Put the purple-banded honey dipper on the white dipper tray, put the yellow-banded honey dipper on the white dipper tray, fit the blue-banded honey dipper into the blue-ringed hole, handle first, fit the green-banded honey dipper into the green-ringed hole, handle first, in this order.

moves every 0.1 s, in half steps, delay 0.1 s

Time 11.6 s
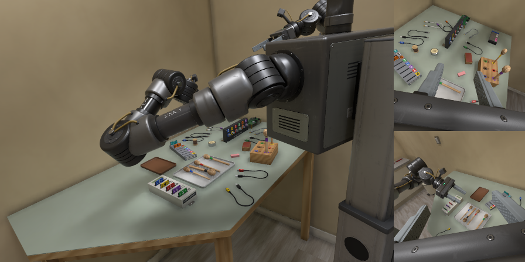C520 R560512499407535488489504599110e656520547 L508568490539554575588503453053e444559401

L592550548494518504500e534518605
L591550547494518504492
L593554542494520504500
L593556533494520504497
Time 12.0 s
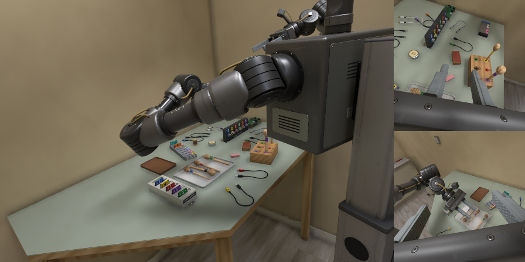C520 R560512499407535488489504599110e656520547 L530580501547560565580503440037e454566427

L590564514495522502500
L587572491495522502500
L577576465496522500500
L562576445497522501500
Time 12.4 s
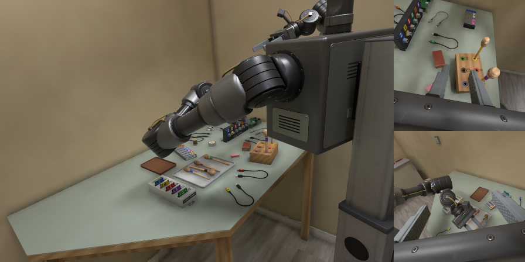C520 R560512499407535488489504599110e656520547 L546592503554563556571502429034e462574435

L548568438497520501500
L539556443498516499500
L525536463
L512516483500504500500
